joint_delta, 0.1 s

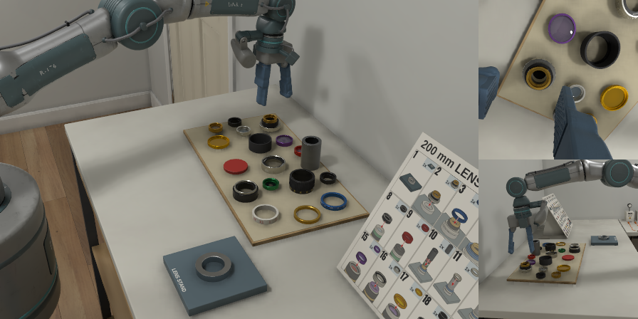R joints -13 68 33 0 85 -89, 754 164 104, -11 -2 -99, -97 -21 11, 66. Torso joints 163. Base. Camera 172 -1038 757, 33 78 -53, 92 -40 0

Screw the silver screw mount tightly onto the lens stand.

R499501530500468500500 B500500500
